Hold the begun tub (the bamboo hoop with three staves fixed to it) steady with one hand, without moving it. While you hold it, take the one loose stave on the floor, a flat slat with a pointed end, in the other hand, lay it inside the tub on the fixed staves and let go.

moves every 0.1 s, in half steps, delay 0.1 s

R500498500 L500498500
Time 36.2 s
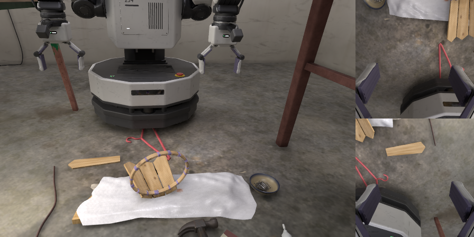C526 R415548432500600500401500486096e407430479 L532546430500600500401500486096e524438487

R502506502500494502500 L497504494498504502500
R505520506500486504500 L491516487494510505500
R509536507503476506500 L486530475491518509500
R511548509503468508500 L481538468489524511500
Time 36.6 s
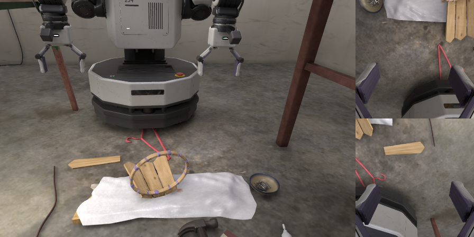C526 R415551433497600501403498477096e410432476 L530549427497600497400497492096e524440485

R511554509503464510500 L479542464489528513500
R511554511503462512500 L477542464487528513500
R511554511503462512500 L479542464487528513500
R513554511503462510500 L479540464485530513500
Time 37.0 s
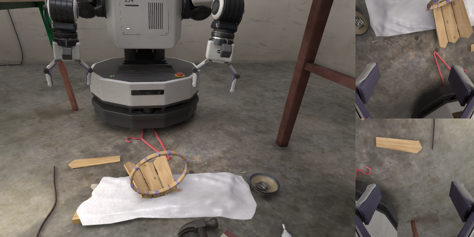C526 R418563435489599501413491452096e421439471 L526558420487599491401489512096e526448479

R511554511503462510500 L479540466487530513500
R511552509503462510500 L479538466487528513500
R511552509503462510500 L481536468487528513500
R513554509503462510500 L481534470487528513500
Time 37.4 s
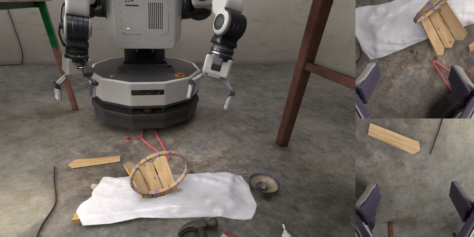C526 R420574437482598500430487430096e431448467 L522566413476596487408482533096e528457474

R513554511503462508500 L481534470487528513500
R513556511503462506500 L481534472487530513500
R513556511505462506500 L481532472487530513500
R513556509504462504500 L484528473487528515500
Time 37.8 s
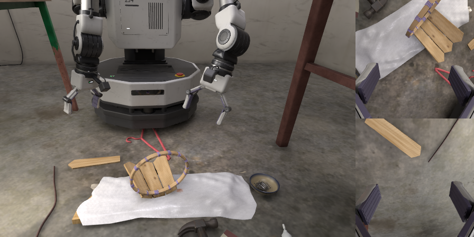C526 R422585438477597497449486415096e437455465 L518573407467593486417478551096e530464470

R513556509506462501500 L484528475485528515500
R513556511506462501500 L484526475485528513500
R513556511508462501500 L484526477487528513500
R513556511508462501500 L486524477487526513500
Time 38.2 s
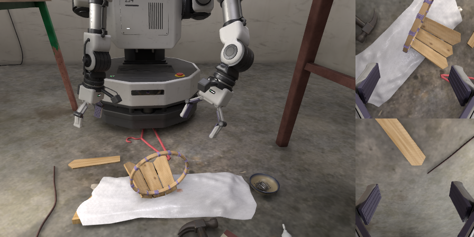C526 R425598441476597496477490403096e443468460 L514579401454588486433476570096e533477466

R513556509508462503500 L488524479487526515500
R513556509508462503500 L488524479487528515500
R513556511508462503500 L488522481487528513500
R513556511506462503500 L486520481485528513500
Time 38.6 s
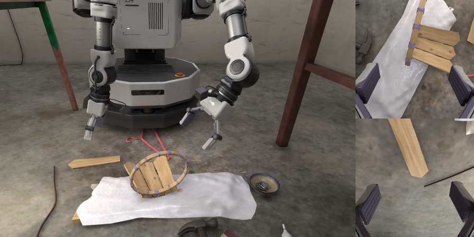C526 R428610442475597496504497400096e445480458 L512584397443581489451477584096e536490463

R511548509504466504500 L489516485487524513500
R509536507502474504500 L491514489491518511500
R506522503502484502500 L495508494495510507500
L498502498
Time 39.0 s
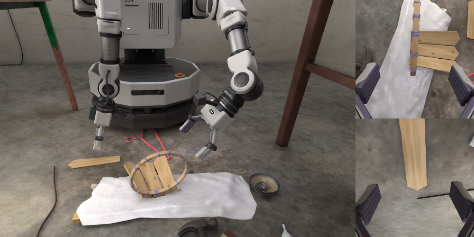C526 R430618444473596494523500403096e447488457 L510588394436577493464479591096e537500463

hold
hold
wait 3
L500496502
R496498502
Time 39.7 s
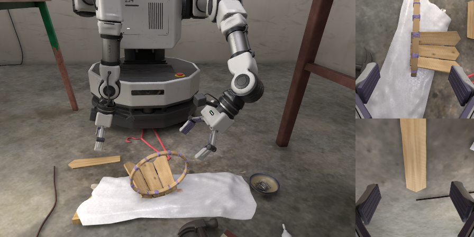C526 R430618444474596494524500403096e447488457 L510588394436576492464479591096e537500463

hold
hold
R498502502500500500493 L498500502500500500482
R496514500 L488512501
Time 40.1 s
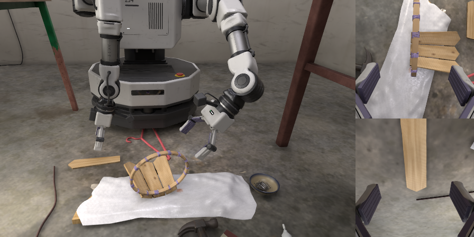C526 R430618444474596494524500403092e447488457 L510587394436576492464479591094e537500463

R492528499500500502491 L476526500500500500466
R488540497 L468538497
R484546497500500500493 L468536497500500500477
R484550497 L474530498
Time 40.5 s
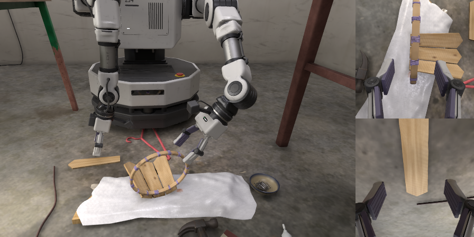C526 R428624443473596494524501403080e445493455 L505593394436576493465479591057e534505462

R486548497498500500494 L482518500498500500474
R490536497
R492524499
hold
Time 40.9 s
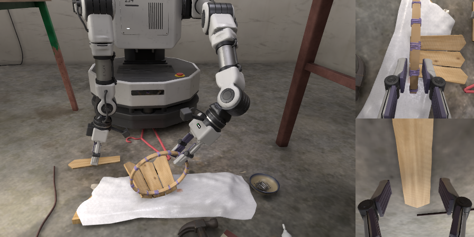C526 R425633443473596494524501403070e440502452 L502597394436576492465480591023e532510462

R498502500
hold
L500498502500500500485
hold
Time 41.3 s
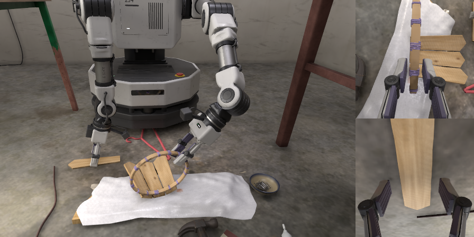C526 R425634443473596494524500403070e439504452 L502597394436576492465480591019e532510462

hold
hold
hold
L500498500500500498497
L500498500500500498497
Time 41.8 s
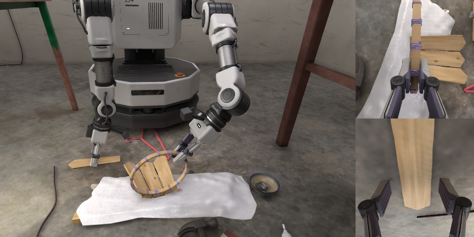C526 R425634443473596494524500403070e439504452 L502597394436576492465480591010e532510463

L498498502500500500497
L498500502500500500497
L500498502500500500497
R500502500 L500498502500500500497
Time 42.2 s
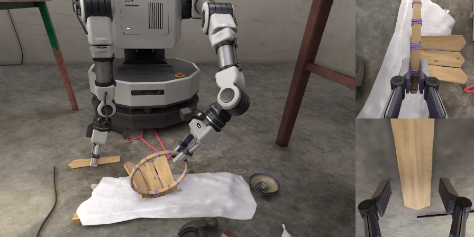C526 R425634443473596494524500403070e439504452 L502597394436577492465479591010e532510463

R500506500 L500498502500500500497
R500510502500498498500 L500498502500500500497
R498510502 L498498502500500500497
R498510500 L498498500500500500497
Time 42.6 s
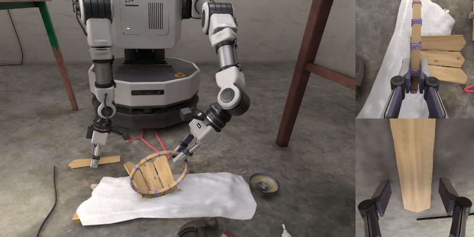C526 R425636443473596494524500403070e439505452 L502597394436576492465479591010e532510462

R500510500 L500498500500500500497
R500498502 L500498502
R500498502
L500498502500500500497
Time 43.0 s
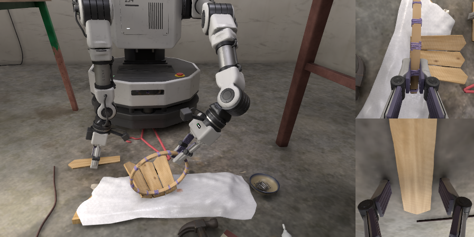C526 R425637443473596494524500403070e438506451 L502597394436576492465479591010e532510463

L498498502500500500497
L498498502500500500497
hold
R500498500500500500481
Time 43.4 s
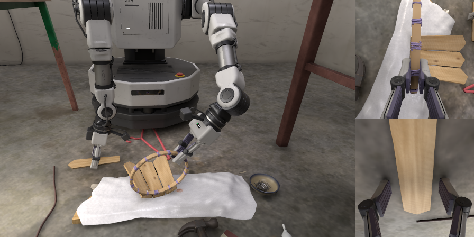C526 R425637443474596494524500403070e438506452 L502597394436576492465479591010e532510462

R500496500
R500492502500500500460
R498496504
R496500504
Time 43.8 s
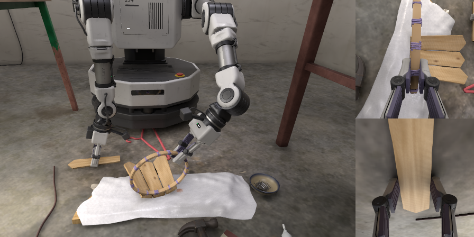C526 R425636442474596493524500403045e439505452 L502597394436576492465479591010e532510463

R500490500
R506476499
R516456495
R521438490
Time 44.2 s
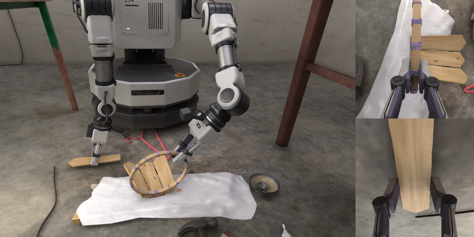C526 R427631442474596493524500403045e441501452 L502597394436576493465479591010e532510462

R517448492
R508472497
hold
hold
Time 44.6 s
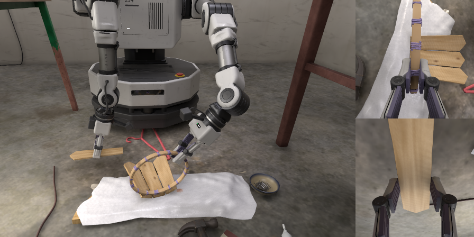C526 R429625441473596494524500403045e443494454 L502597394436576493465479591010e532510462

R506496495498506500500
R513490491496514500500
R519486486494518501500
R523484484494522501500
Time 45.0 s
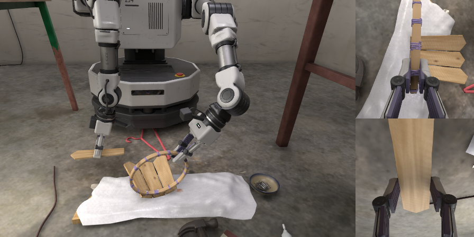C526 R431623439473596494517498401045e445493455 L502597394436576493465479591010e532510462

R524486482494524501500
R528486481494524503500
R530486481496526502500
R534486479498530502500
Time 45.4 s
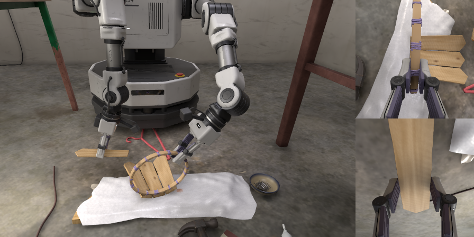C526 R437620435470595495499495400045e449492457 L502597394436576493465479591010e532510462

R536488477500532500500
R536488477502534498500
R540490476502536496500
R546492478502538496500
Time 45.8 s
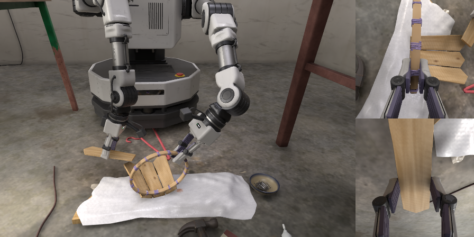C526 R444618431470595502478495402045e450493458 L502597394436576493465479591010e532510462

R550494477504540496500
R552494479503538494500
R553498481501538494500
R553500481500538496500
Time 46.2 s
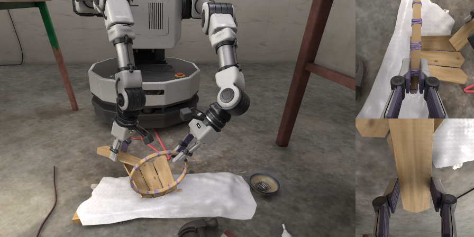C526 R456617426475596512450498413045e450499458 L502597394436576492465479591010e532510462

R551504481500540496500
R551506483500538496500
R549508486500538496500
R547510488500538498500
